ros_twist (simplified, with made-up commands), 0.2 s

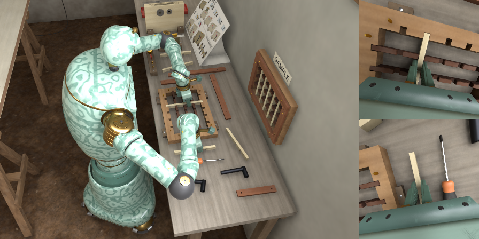R 427 -196 20, 29 0 -96, -1 -100 -1, 11. L 434 89 26, 21 -2 -98, -1 -100 2, 11. Base. Camera 178 -981 1196, 12 63 -76, 98 -18 1

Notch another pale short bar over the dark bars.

right_twist: {linear: {x: -0.001, y: 0.000, z: 0.070}, angular: {x: 0.00, y: 0.00, z: 0.00}}
right_gripper: {position: 0.000}
left_twist: {linear: {x: 0.000, y: -0.001, z: 0.005}, angular: {x: 0.00, y: 0.00, z: 0.00}}
left_gripper: {position: 0.027}
cmd_vel: {linear: {x: 0.000, y: 0.000}, angular: {z: 0.00}}
